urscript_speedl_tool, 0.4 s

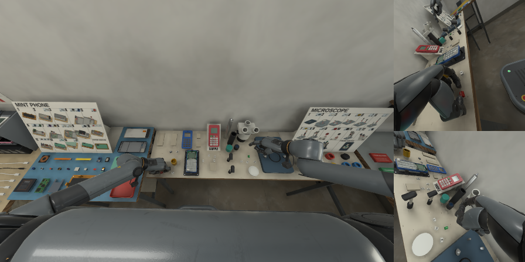R 333 624 289, -1 100 -1, -55 0 84, 0, tips 36 77 94, 30 110 121, 6 40 65, -13 37 60. L -201 751 231, 0 100 0, -93 0 -36, 9, tips 17 -29 107, 26 -64 109, 6 -44 75, -13 -40 67. Base. Camera 757, 0 83 56, 100 0 0

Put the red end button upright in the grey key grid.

speedl(in_tool([0.000, 0.000, 0.000, 0.00, 0.00, 0.00]), a=5) # right
rq_move(255) # right
set_thumb([0.000, 0.000, 0.000]) # right
set_index([0.000, 0.000, 0.000]) # right
set_middle([0.000, 0.000, 0.000]) # right
set_ring([0.000, 0.000, 0.000]) # right
speedl(in_tool([-0.001, 0.000, 0.026, 0.00, 0.00, 0.00]), a=5) # left
rq_move(233) # left
set_thumb([0.000, 0.000, 0.000]) # left
set_index([0.000, 0.000, 0.000]) # left
set_middle([0.000, 0.000, 0.000]) # left
set_ring([0.000, 0.000, 0.000]) # left
set_base([0.000, 0.000, 0.000])
